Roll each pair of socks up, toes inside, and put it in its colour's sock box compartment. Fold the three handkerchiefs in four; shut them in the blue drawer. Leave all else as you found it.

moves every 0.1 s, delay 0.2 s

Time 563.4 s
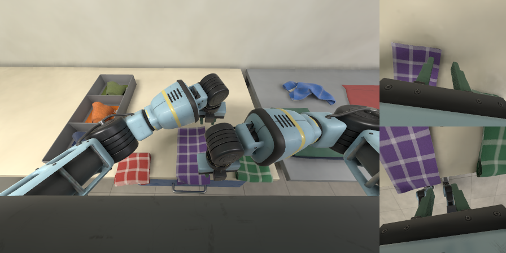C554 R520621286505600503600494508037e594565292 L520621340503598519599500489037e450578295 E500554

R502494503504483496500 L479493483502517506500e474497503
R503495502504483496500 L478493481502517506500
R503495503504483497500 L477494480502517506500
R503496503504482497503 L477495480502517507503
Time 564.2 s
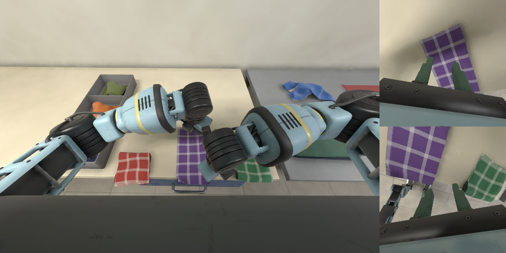C554 R523616289512597520580479557040e591557296 L501615325496596528577521440040e426575297 E500554

R500499505506483498500 L487499485505516503500e480496497
R499500506507484499500 L488500486507516502500
R498501506508484500500 L489502486507516502500
R498500507508484500500 L490501487507516501500
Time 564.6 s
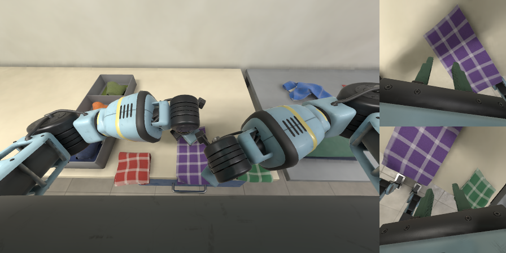C554 R523615291509595531562470573040e591554296 L494614318498593536560530425040e417573296 E500554

R498501508508484500500 L491501487507516501500
R497501508508483500500 L491502487507516501500
R497502509508483500500 L491503486508516501500
R496502510508484500500e506493498 L492504486508516501500
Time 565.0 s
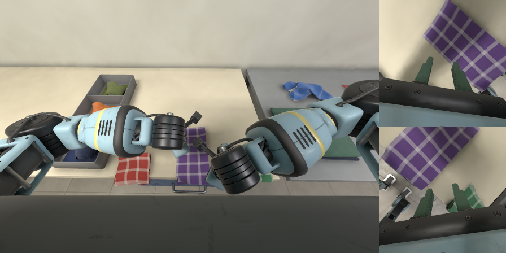C554 R522616294501590543543461581040e593552295 L490615312506589545540539417040e408572294 E500554

R495503510508484500500 L493505486507516502500
R495503511508484499500 L493505487507516502500
R496505511508484499500 L494506486508516501500
R495505510507484500500 L495507486507516501500
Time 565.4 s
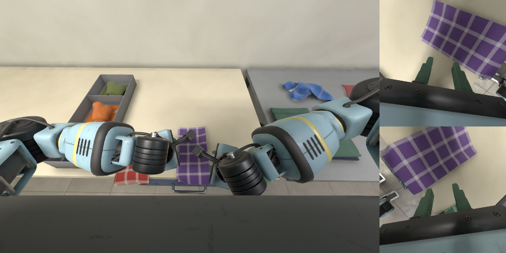C554 R520617298490585552522451584040e596550295 L486616307517584552519550415040e399572290 E500554

R496504508506487500500 L497506489506513501500
R497503506505490500500 L498504493504509501500
L499503496502505500500e495497498
hold
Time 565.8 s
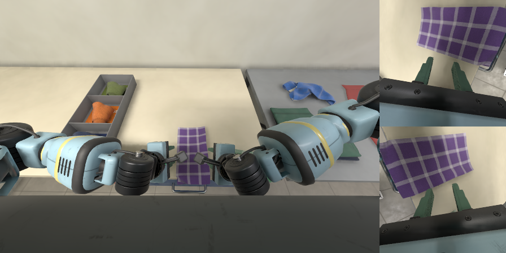C554 R519619302479579557503442581040e600550293 L484619301527578556501558419040e393572286 E500554

R500499501
hold
B499500500
B491500500
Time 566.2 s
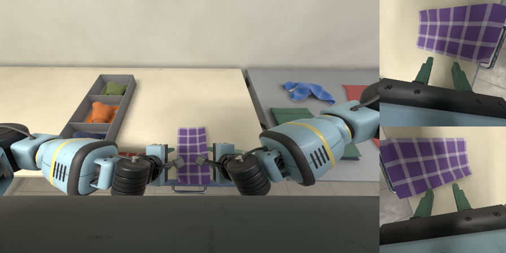C554 R518619303477578558501441581040e600549293 L484619301529578556498559419040e392571286 E500554

B476500500
B460500499
B451500499
B451500499
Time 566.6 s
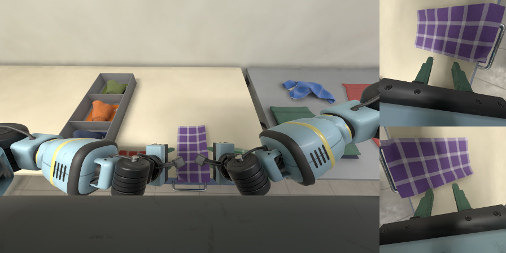C555 R518619302477579557501442581040e600549291 L484620300529578555498558419040e392571284 E500554

B459500499
R500502503 B474500499
L500501503
hold
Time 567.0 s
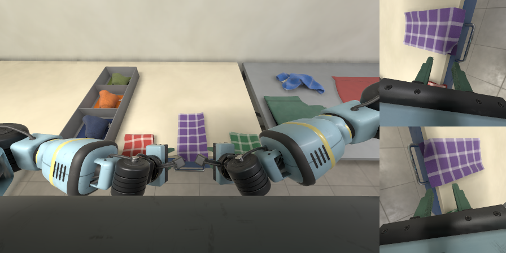C554 R518618303477578558501441580040e600550294 L484619301529578556498559419040e392571287 E500554

hold
hold
hold
hold
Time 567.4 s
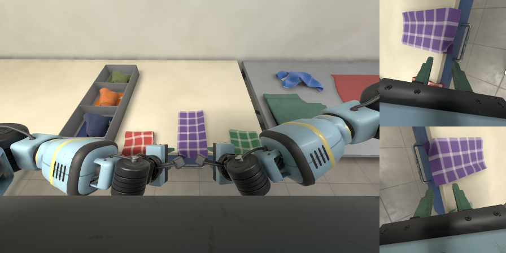C554 R518619303477579558501441581040e600550292 L484619300529578556498559419040e393571285 E500554

hold
hold
hold
hold
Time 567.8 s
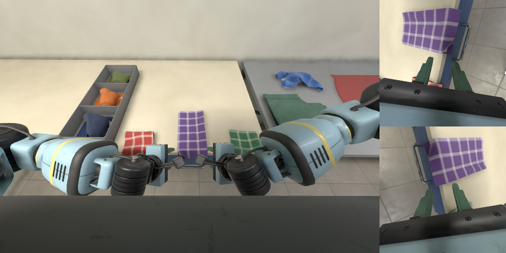C554 R518619303477578558501441581040e600550293 L484619300529578556498559419040e392571286 E500554

R500503500503500500500 L500503500503500500503
R500507499507500500500 L500506499507500500504
R500511498511500500500 L500510498511500500500
R500512498514500500500 L500511497514500500500
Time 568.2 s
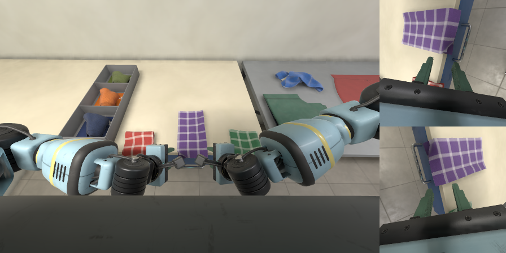C554 R518620303477577560501439579040e599552293 L484620301529576558498561421044e393573285 E500554

R500513497515500500500 L500513497516500500500
R499513497516500500500e490533496 L500512497516500500500
R499513497516500500500e494537491 L500512497516499500503e508518493
R500514497516500500500e497539487 L500512497516499500504e509518494
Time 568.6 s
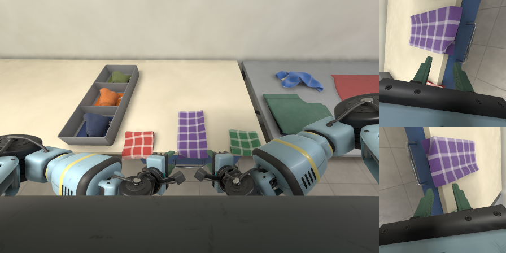C554 R518625302478563574501424565040e594565292 L484625299529562573499576435044e395582282 E500554

R500514497516500501500e499537484 L501513496516500500500e509518493
R500513497516500501500e499535483 L500512496515500500500
R500512496515500500500e499532482 L500511496515500500500
R499512496515499500500e499530481 L500512496515500500500e506520486
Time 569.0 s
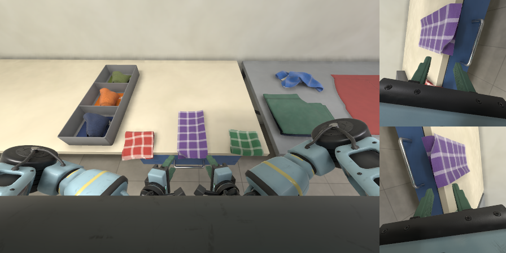C554 R518631301477544587501411545040e593580286 L484630298529543585500589455048e398589279 E500554

R499509497513499500500e499523484 L500509496513500500500e503519484
R500507497509500500500e499516488 L500506497509500500503e501514487
L500503499505500500500
R500501500501500500500
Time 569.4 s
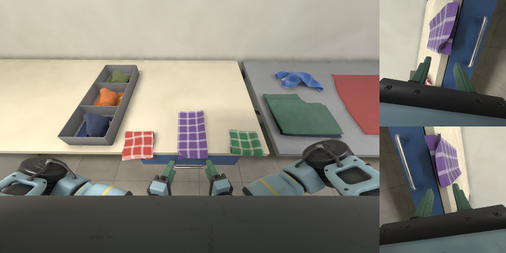C554 R518635299477526594500404526040e593591279 L484634296529525592500596473048e400597273 E500554

hold
hold
hold
hold
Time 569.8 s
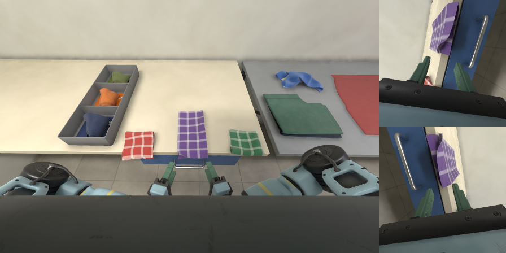C554 R518636299477524594500403524040e593591279 L484635296529523593500597476051e400597273 E500554

R499501503500501500503e501503497 L502502502
R499503506e502506494 L504504505500499501505
R499505510500503499500e503508492 L506505509
R499506513500504499500e503510490 L507505512499499501507
R499506514500504499500e503510489 L507505514499499500500
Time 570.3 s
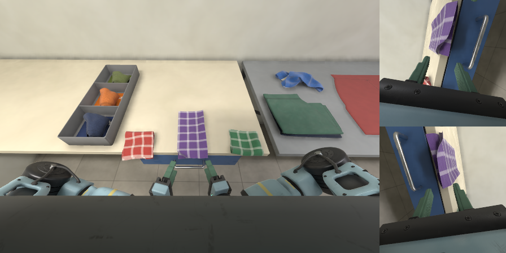C554 R517637301479524595500403524043e593593277 L486636298528523593500597476056e402598273 E500554

R499505514500503499500e502509490 L506505514500498500500
R499502515501503499500e500504495 L506502514
R498501515 L506501513500499501500
R498500515500502500500 L505500515
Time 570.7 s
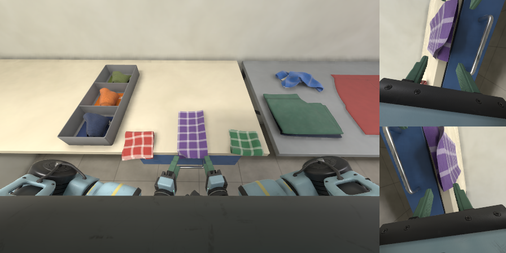C554 R517639307484524596500403524043e594596274 L488638303526523594500597476060e405598275 E500554

R499501514 L504500515500500500503
R499500512 L503499512
R500500509 L502499508
L502499505
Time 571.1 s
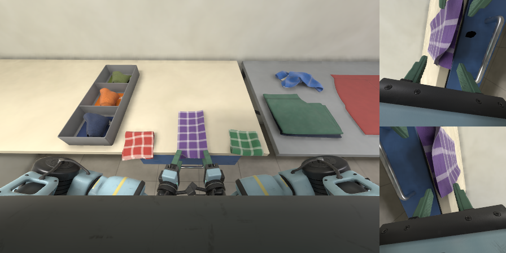C554 R517639314487523596501403524043e593596274 L491638310525524594499597476063e407597277 E500554

R500500501 L501500502
hold
hold
R500499500500501499496 L500499500500500500494
R500498500500501499491 L500498500500500500486
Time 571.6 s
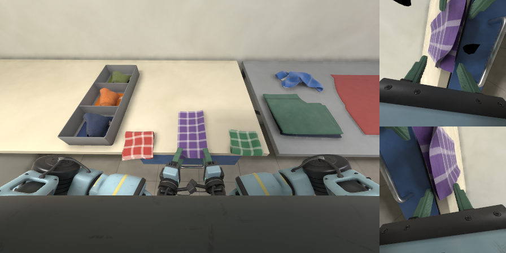C554 R517639315487524596501403524043e593596275 L491638311525523594499597476063e407597277 E500554

R500497500 L500496500
R500496500500500500494 L500496499500500500491
R500496500 L500497499
R500496500500500500495 L500498499499500500490
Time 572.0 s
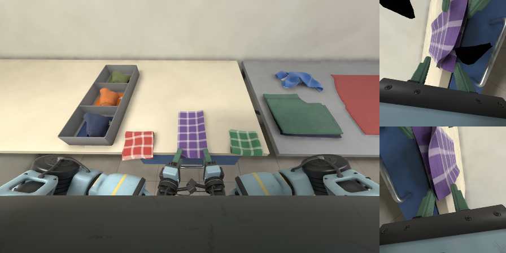C554 R517639315488524596500403524029e593596275 L491637311525523594499597476043e407596277 E500554

R500497500
R500497500500500500494 L500500499500500500491
R500498500
R500498500 L500501498500500500495
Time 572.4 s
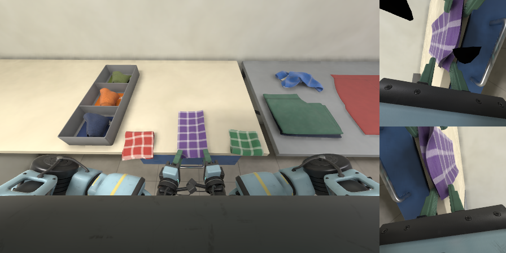C554 R517637314488524596500403525018e593595275 L491636311525524594499597475024e406596277 E500554

hold
R500499500 L500501499
hold
hold
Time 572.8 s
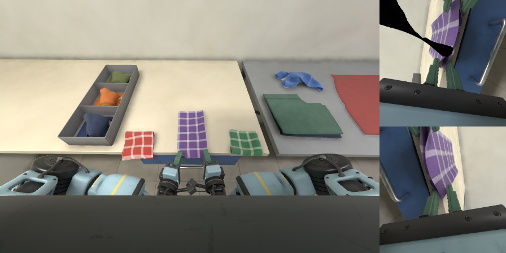C554 R517636314488524596500403524018e594595275 L491637310525524594499597475016e406597277 E500554

hold
R500502499500500500490 L500502499501500500492
R500504499500500500482 L500503498501500500492
R500503499 L500503498500500500492
hold
R500502500500500500500 L500501500500500500495
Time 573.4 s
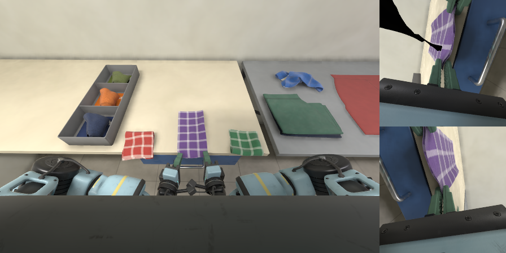C554 R517637314488524596500403524002e593596275 L491637310525523594499597476005e407597277 E500554

hold
hold
hold
hold
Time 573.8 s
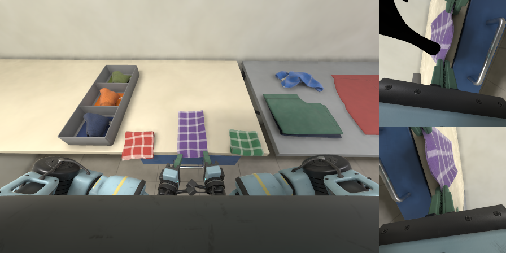C554 R517637314488523597500403523002e593596275 L491638310525523594499597476002e407597277 E500554

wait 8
R500499499496500500500e501496504 L500497500497500500500
R500496498493499500500 L500493499494500499500
R500491497491499500500 L500489497491500499500e495491507
R500487496489500500500 L500486496489500500500e495488508
R500486496487500500500 L500485496488500500500
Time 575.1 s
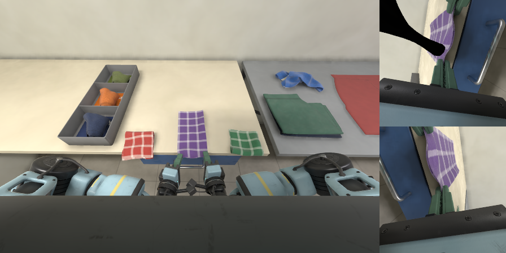C554 R517636313487528595500404528002e594594276 L491636309525527593500596472002e406596277 E500554

R501485496487500500500 L500485496488500500500
R500486495487500500500 L501487496487500500500
R500486496487500500500 L501486497487500500500
R500487496487500500500e504486508 L500486496487500500500
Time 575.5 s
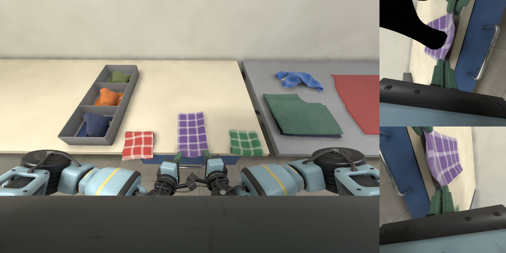C554 R517630312487544589500411545002e598590278 L491630307526543587500590456002e403592280 E500554

R500487496487500500500 L500487496487499500500
R500487495487500500500 L500487496487499500500
R500487495487500500500 L500487496487500500500
R500487496487500500500 L500487497487500500500
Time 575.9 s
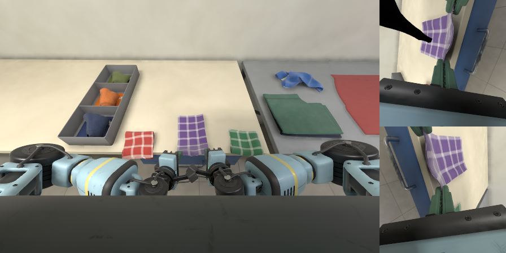C554 R517624310487562577501422563002e600583281 L491624305525561575500578437002e402587283 E500554

R500487496487500500500 L500487497487500499500e499486509
R500488496487500500500 L500487496487500499500
R500488496487500500500 L500488496487500500500
R500487496487500500500 L500488497487500500500
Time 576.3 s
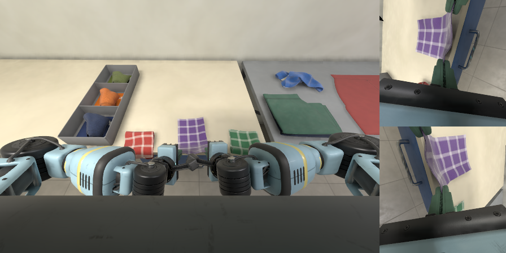C554 R517618307487576564501436577002e600578283 L491618304525574562500565424002e401581286 E500554

R500488496487500500500 L501488497487500500500
R500489497487500500500e500486506 L501488497487500500500
R500489496487500500500 L500489496487500500500
R500488496487500500500 L500489496487500500500
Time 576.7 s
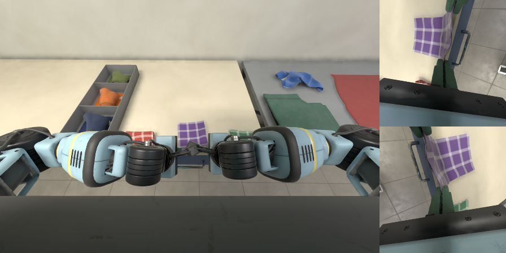C554 R517613306486587548501452587002e601573286 L491612302525585547499549413002e402576289 E500554

R500489496487500500500 L500489496487500500500
R500488497487500500500 L500489497487500500500
R500489497487500500500 L500489497487500500500
R500491497489499500500 L500491497489500500500
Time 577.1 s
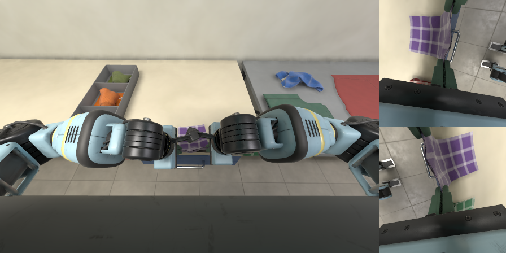C554 R517608304486594531502469595002e600569288 L491608301524592530499531405002e402573291 E500554

R500494498492499500500 L500493498492500499500
R500497499
L500499500499500500500
hold
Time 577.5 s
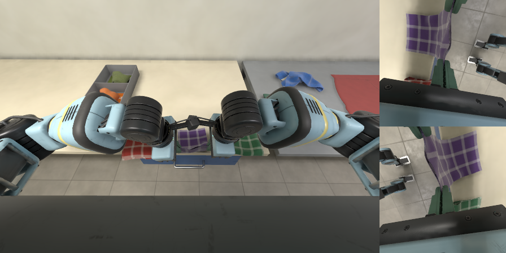C554 R517604303486597518501482598002e600568289 L491604300525595517499518402002e402571292 E500554

hold
hold
R500498495499500500500 L500499495499500500500
R500496491498501499500 L500498490498500501500
R500496492497501499500 L500498492497500501500
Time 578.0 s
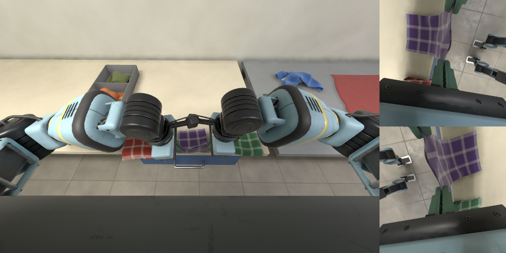C554 R517604302486598516501484599002e600568289 L491604299525596516499517401002e402571292 E500554

R500498498496500500500 L500499498496500500500
R500500508495500500500 L500500508495500500500
R499502516495500500500 L500502516495500500500
R499502520495500500500 L500502520495500500500
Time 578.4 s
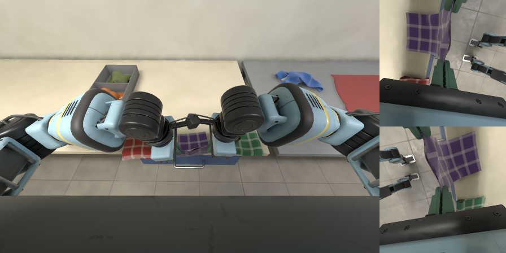C554 R517603302486598511502489599002e599567289 L491603298524597511499511401002e403571292 E500554

R499502521496500500500 L499503520496500500500
R499504519496500500500 L499504519496500500500
R499506516496500500500 L499506517496500499500
R499508514496500500500 L499508515496500499500
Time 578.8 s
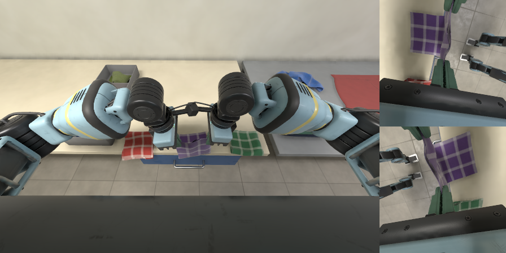C554 R516604309486599505501495600002e598567290 L491604306524597505499505400002e403570292 E500554

R499510514496500500500 L498510514496500500500
R500512514496500500500 L499512514496500500500
R500513513496500500500 L499513513496500500500
R499513513496500500500 L499513512496499500500
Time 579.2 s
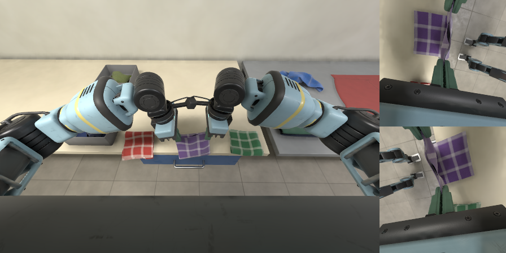C554 R516607316486599499502501600002e595568291 L491608312524597499499499400002e404571292 E500554

R499513512497500500500 L499512512497499500500
R499513512497500500500 L500513512497500500500
R500513512497500500500 L500513512497500500500
R500513512497500500500 L499513512497500500500
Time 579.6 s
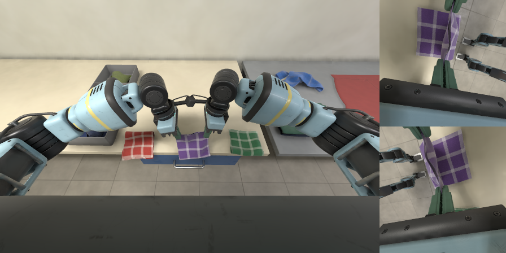C554 R516614322486599493501508600002e592570292 L490614318524597493499493400002e407574293 E500554

R500514511497500500500 L499513511497500500500
R500514511497500500500 L500514510497500500500
R499514511497500500500 L500514511497500500500
R499514511497500500500 L499514511497500500500
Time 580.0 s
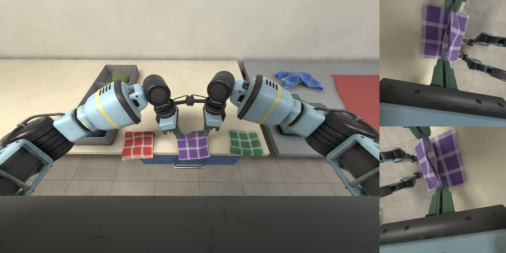C554 R516619326486598488501512599002e590572292 L490619322524596489499489401002e409575293 E500554

R499514511497501500500 L499515511497500500500
R499514510498501500500 L499515511498500500500
R500515510498500500500 L499515511498500500500
R500515509498500500500 L500514509498500500500
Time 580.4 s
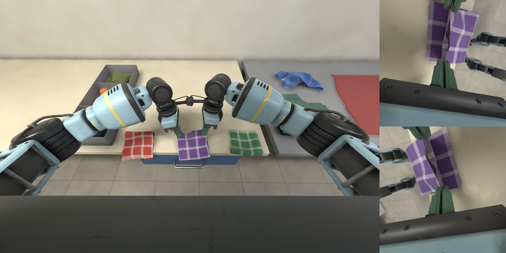C554 R516625331486598484502517599002e585573293 L490626327524596484499484401002e412577293 E500554

R500515508497500500500 L500514508498500500500e508500503
R500513506 L500511506498500500500
R499510503499500500500 L500508504
R500505502
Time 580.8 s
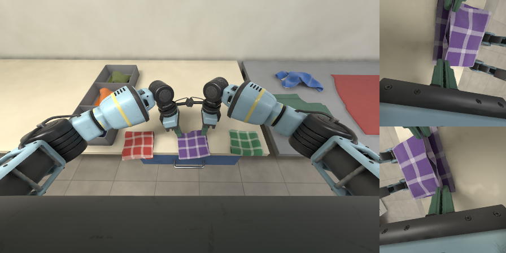C554 R516632335486597480502520598002e580575293 L490632331524595480499480402002e416578294 E500554

hold
R500499500
hold
L499500500499500500500
R500500500500500500511 L500500501499500500511
